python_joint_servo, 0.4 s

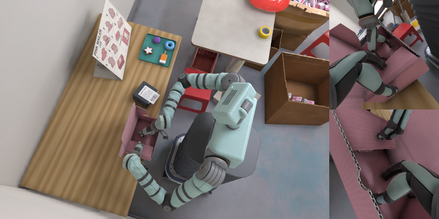R joints 58 18 -71 100 51 -92 90, 412 77 816, -4 -2 -100, 89 46 -5, 46, tips 13 10 104, 18 68 105, 4 69 105. L joints 25 38 -10 108 110 -111 -12, 419 203 872, 0 1 -100, -11 99 1, 54, tips 13 -5 104, 18 -72 105, 3 -72 105. Torso joints 253. Base. Camera 303 481 2380, 4 -36 -93, -94 -32 8
right.servo_j([1.020, 0.314, -1.239, 1.745, 0.892, -1.605, 1.579])
right.gripper.move(0.046)
right.move_thumb(0.013, 0.010, 0.104)
right.move_index(0.018, 0.068, 0.105)
right.move_middle(0.004, 0.069, 0.105)
left.servo_j([0.442, 0.664, -0.181, 1.885, 1.923, -1.943, -0.215])
left.gripper.move(0.054)
left.move_thumb(0.013, -0.005, 0.104)
left.move_index(0.018, -0.072, 0.105)
left.move_middle(0.003, -0.072, 0.105)
torso.move(0.253)
base.move(0.000, 0.000, 0.000)

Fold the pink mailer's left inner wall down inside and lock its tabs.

right.servo_j([1.017, 0.304, -1.248, 1.704, 0.912, -1.586, 1.556])
right.gripper.move(0.050)
right.move_thumb(0.012, 0.009, 0.104)
right.move_index(0.020, 0.077, 0.105)
right.move_middle(0.003, 0.069, 0.106)
left.servo_j([0.415, 0.613, -0.210, 1.853, 1.798, -1.933, -0.232])
left.gripper.move(0.043)
left.move_thumb(0.013, -0.013, 0.104)
left.move_index(0.018, -0.066, 0.106)
left.move_middle(0.003, -0.071, 0.106)
